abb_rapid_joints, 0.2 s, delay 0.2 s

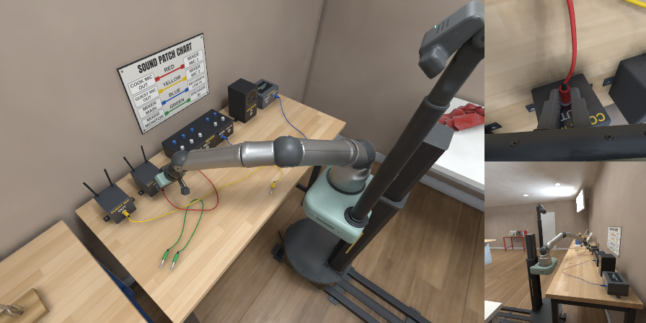R joints -67 62 -43 64 43 33 28, 610 539 52, 50 26 -83, -1 96 29, 13. Torso joints 503. Base. Camera -26 799 878, 42 -52 -74, -77 -63 1
MoveAbsJ [-67.4,62.2,-43.3,64.5,42.7,33.4,28.4], vmax, fine, tool0;
g_MoveTo 12.6;
Set_torso [503.1];
Set_base [0.0,0.0,0.0];

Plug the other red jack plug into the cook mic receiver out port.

MoveAbsJ [-67.2,62.7,-43.8,64.0,42.6,32.5,28.7], vmax, fine, tool0;
g_MoveTo 0.0;
Set_base [0.3,0.0,0.0];
